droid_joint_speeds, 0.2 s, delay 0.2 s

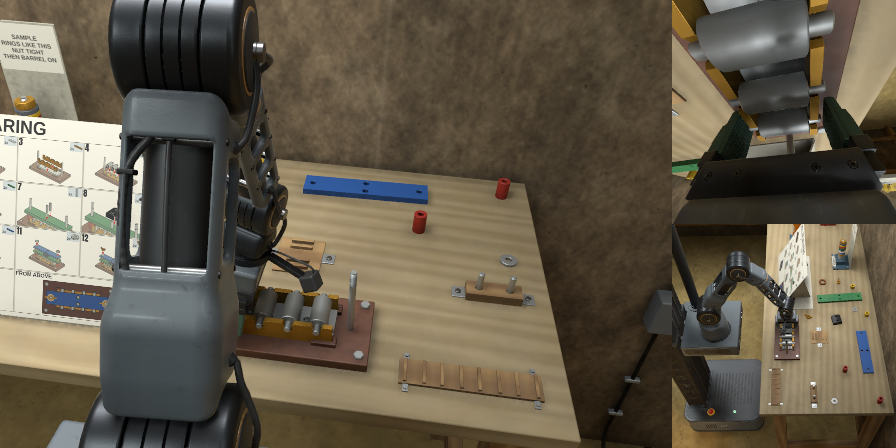R joints -4 26 124 20 30 -104, 426 57 893, 0 17 -98, -100 0 0, 88. Torso joints 526. Base. Camera -189 -148 1522, 80 8 -60, 13 -99 3

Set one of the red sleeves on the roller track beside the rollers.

[0.17, 0.06, -0.51, -0.68, 0.45, 0.08, 0.49, 0.000, 0.000, 0.000, 0.00]
